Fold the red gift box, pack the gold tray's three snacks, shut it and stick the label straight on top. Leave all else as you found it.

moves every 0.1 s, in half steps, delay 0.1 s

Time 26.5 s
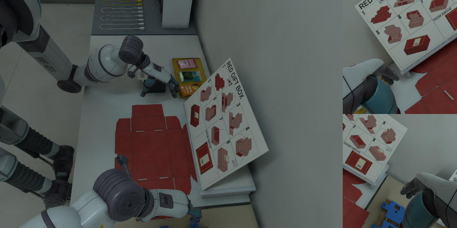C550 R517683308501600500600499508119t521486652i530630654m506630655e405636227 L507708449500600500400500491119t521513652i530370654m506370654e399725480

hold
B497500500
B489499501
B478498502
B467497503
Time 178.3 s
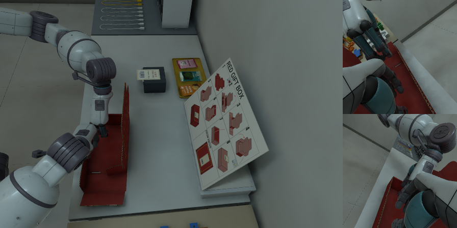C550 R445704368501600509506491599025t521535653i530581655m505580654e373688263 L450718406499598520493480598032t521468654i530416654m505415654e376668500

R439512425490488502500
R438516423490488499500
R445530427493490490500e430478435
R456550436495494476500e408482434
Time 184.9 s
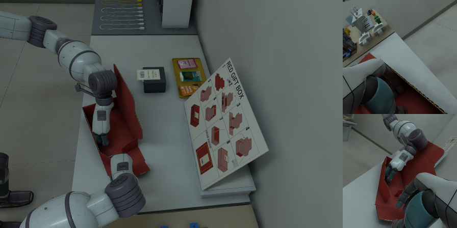C550 R481708348498599512486488598026t521535653i530581655m506581655e390679273 L450731406498598520490480598032t521468654i530414655m506416654e373674499

R589516564484496496500 Li501489502
R586526561491498497500 Li500490502
R576546554
R560566544 Li500491501
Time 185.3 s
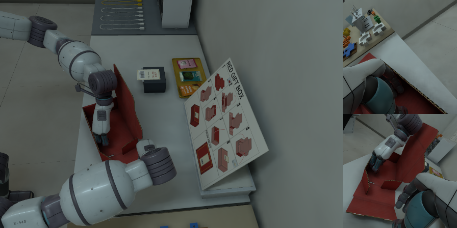C550 R502712363498600501483499598026t521535653i530581655m506581655e410667301 L450731406498598520490480598032t521468654i530414655m506416654e373674499

R534588528 Li500491501
R512596511 Li500492501
R490568496499500496500
R479526488
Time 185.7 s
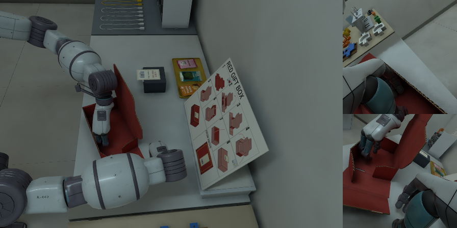C550 R508730368498600500483499599026t521535653i530581655m506581655e411669310 L450731406498598519490481598032t521468654i530414655m506416654e373674499

R480506481e479518458 Li500493502
R483504475
R482504469
R477504464i500499500 Li500494501
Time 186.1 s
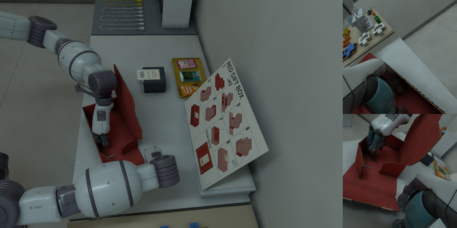C550 R503731364501600500483500599026t521535653i530582655m506581655e407673301 L450731405498598519490481598032t521468654i530414655m506416654e373674499

R470504460 Li500495501
R467504457i500499500
R464504460 Li500495501
R464502465i500499500 Li500496501
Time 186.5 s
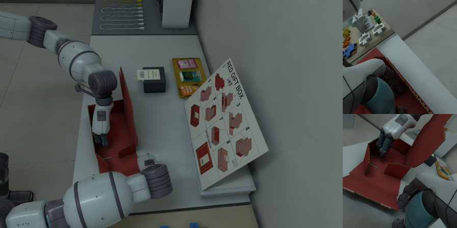C550 R497731355501600500483500599026t521535653i530581655m506581655e400677290 L450731405498598519490481598032t521468654i530414655m506416654e373674499

R470502471
R474502478 Li499496500
R483502486i501499499 Li499496500
R490504490
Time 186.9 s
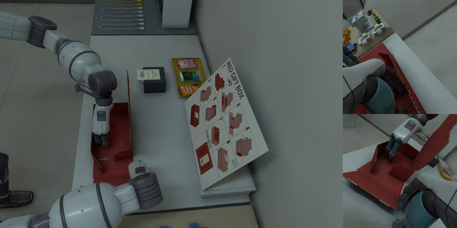C550 R491731349501600500483500599025t521535653i529580655m506581655e396679284 L450731405498598519490481598032t521468654i530415655m506416654e373674499

Li500496501
hold
Li500497501
hold
R501494501i500501501
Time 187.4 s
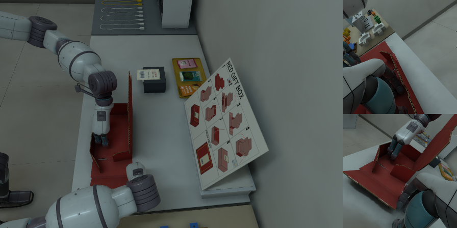C550 R490731348500600500483500599025t521535653i530580654m506581655e395680283 L450731405498598519490481598032t521468654i530415654m506416654e373674499

R510460501
R516424501
R497408503500502500500
R466416503500502497500e487486456 L502510507
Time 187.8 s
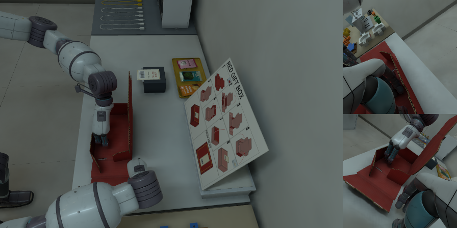C550 R491722348500600500483500599026t521535653i530581655m506581655e397677283 L450731405498598519490481598031t521468654i530416654m506416654e373674499

R431444503500504494500 L505492524
R407474504501504493500 L509476545503498500500i499498501
R393494508503504491500 L515478565503494500500i500502500
R390498508503506491500 L517492575501494499500i500503500
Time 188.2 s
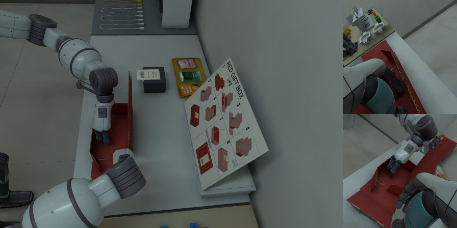C550 R475709349506600500486501599026t521535653i530581655m506581655e385679266 L451728412498598520489480597033t521468654i529413655m506416654e371671503

R387502508503506491500 L509512551i500503499
R390506510504504490500 L502524518
R401524524503502489500 L500530500501500501500
R419544535504502487500 L500528497
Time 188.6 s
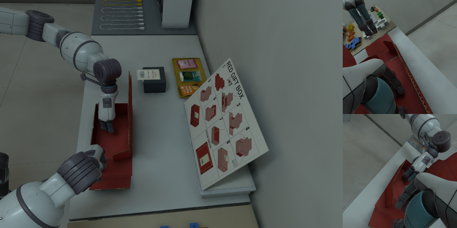C550 R452709352515599501490501600026t521535653i530581655m506581655e368683253 L453731421498598520487480597031t521468654i529416654m506416654e368672505

R450574532503500491500 L501520501
R479590519
R497564509 L501518504i501496502
R503524503 Li501495502
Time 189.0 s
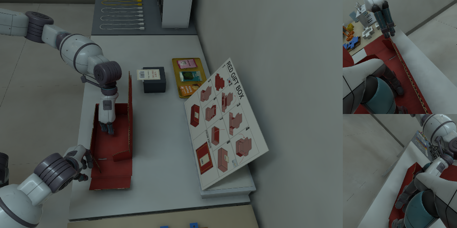C550 R443722357521598501491501600026t521535653i530581655m506581655e360689253 L453732420498598520487480597029t521468654i529420653m506417654e368672505

Li500494502m500498501
Li500493502
Li500492502
Li500491503m500498502
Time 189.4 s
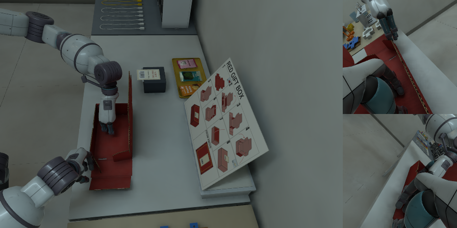C550 R443725357520598502491500600026t521535653i530581655m506581655e360689253 L453732420497598519487481597029t521467654i530420654m506417654e368672505

R503500503
Li500490503
Lm500497501
Li500489502
Li500488502
hold
R510502504 Li499487502
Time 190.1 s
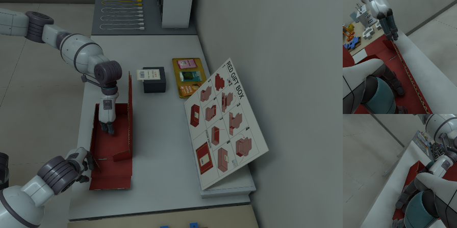C550 R443725357520598502491500600026t521535653i530581655m506581655e360689253 L453731420497598519487481597030t521467654i530419655m506416655e368672505

R524504509
R533506515 Li499487502
R536504518 Li500486502
R533504521500500503500 Lm500498500
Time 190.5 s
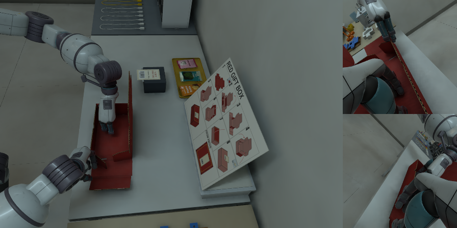C550 R447726360520598502490500600025t521535653i530581655m506580655e364691258 L453731420497598519487481597030t521467654i530419654m506416655e368672505

R530506524499500507500
R529506525497500511500m499501500 Li500485502
R525504526497500514500 Lm500499501
R519502521497502511500 Li500484502
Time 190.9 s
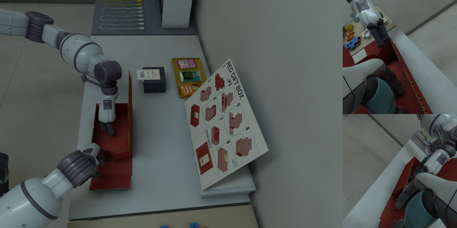C550 R453726365514599501490500599025t521535653i530581655m506580654e372691266 L453731420497598519487480597030t521467654i530418654m506415654e368672505

Rm500502500 Lm500500501
R503504503
R503502500500500500500 Li500484502
hold
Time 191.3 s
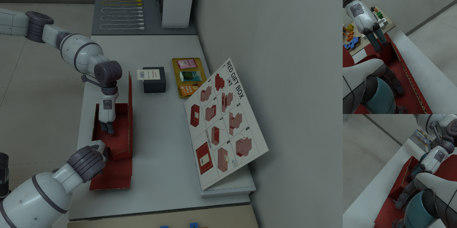C550 R454726367510599501491500600026t521535653i530581655m505581654e373691267 L453731420498598519487480597030t521467654i530418654m506415654e368672505

Li500483502
R504504504501500501500 Lm500500501
R510508521503500511500
R516512541505500521500 Li500483503
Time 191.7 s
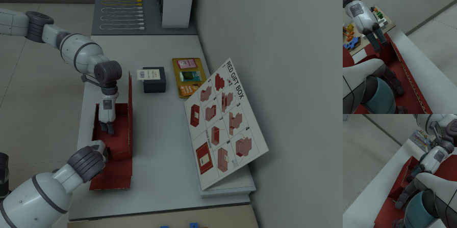C550 R454727367509600502491499600026t521535653i530581655m505581654e375692270 L453731421498598519487480597031t521467654i530417654m506416655e368672505

R512514554507498518500m500499500
R502514558509500508500
R495510551503500508500
R494502535500500511500 Li500483503
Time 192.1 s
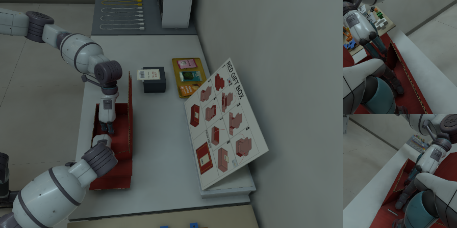C550 R455729379498600507491493599025t521535653i530580655m505581654e379695280 L453731421497598519487481597031t521467654i530417654m506416655e368672505

R509474503500500503500 Lm500500499
R522448471503500491500
R526430453507500490500i499501499
R523434447511500497500
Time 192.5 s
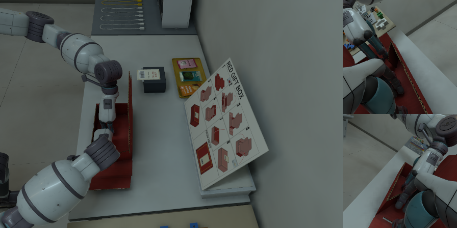C550 R457721378498600508491492599025t521535653i530580655m505581654e381691277 L453731421497598519487481597031t521467654i530417655m506416654e368672505

R517444439514500500500
R511458428517500503500 Li500482502
R506478416521500504500i501500501
R498494410524500504500
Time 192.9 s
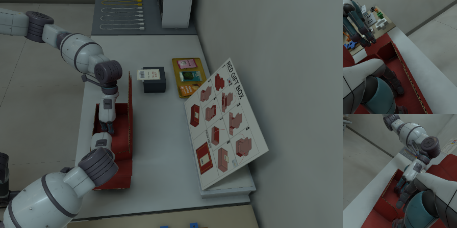C550 R459709364499598520490480598026t521535653i529581654m505581654e376689267 L453731421497598519487481597031t521467654i530417655m506416654e368672505

R494506405526500505500
R494506414524500504500i500499500 Li499482502
R498506448514500503500
R501506482
